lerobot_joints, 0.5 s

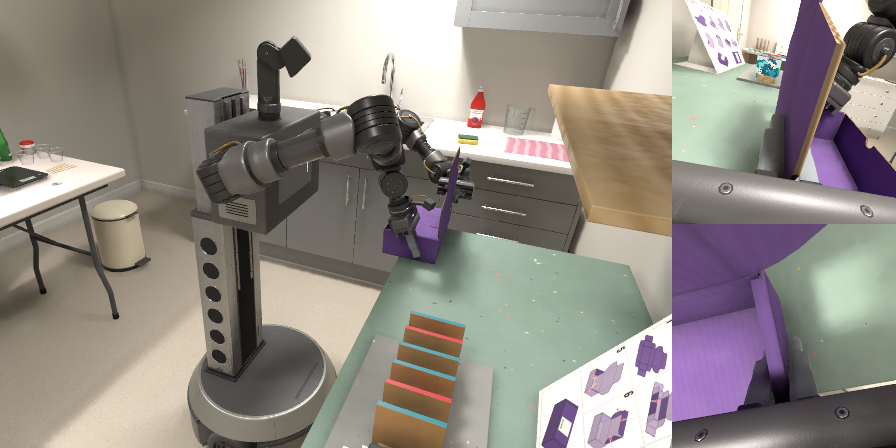R joints 117 -4 -116 111 -65 -7 23, 507 -7 888, 43 0 -90, 1 -100 0, 9. L joints 88 53 -120 89 34 54 -88, 559 203 978, 0 -100 3, -100 0 -1, 3. Torso joints 625. Base. Camera 651 -1079 1491, -30 84 -45, 93 36 5
{"right_j1.pos": 117.1, "right_j2.pos": -4.4, "right_j3.pos": -116.1, "right_j4.pos": 110.7, "right_j5.pos": -64.7, "right_j6.pos": -7.3, "right_j7.pos": 22.7, "right_grip.pos": 9, "left_j1.pos": 88.4, "left_j2.pos": 53.1, "left_j3.pos": -120.1, "left_j4.pos": 88.5, "left_j5.pos": 34.3, "left_j6.pos": 54.1, "left_j7.pos": -88.2, "left_grip.pos": 2, "t1.pos": 624.9, "forward.pos": 0.0, "left.pos": 0.0, "turn_left.pos": 0.0}

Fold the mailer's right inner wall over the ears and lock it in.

{"right_j1.pos": 116.4, "right_j2.pos": -4.2, "right_j3.pos": -116.1, "right_j4.pos": 110.3, "right_j5.pos": -64.5, "right_j6.pos": -6.9, "right_j7.pos": 22.3, "right_grip.pos": 0, "left_j1.pos": 88.8, "left_j2.pos": 53.0, "left_j3.pos": -120.2, "left_j4.pos": 88.7, "left_j5.pos": 34.0, "left_j6.pos": 54.0, "left_j7.pos": -88.1, "left_grip.pos": 0, "t1.pos": 623.5, "forward.pos": 0.0, "left.pos": 0.0, "turn_left.pos": 0.0}
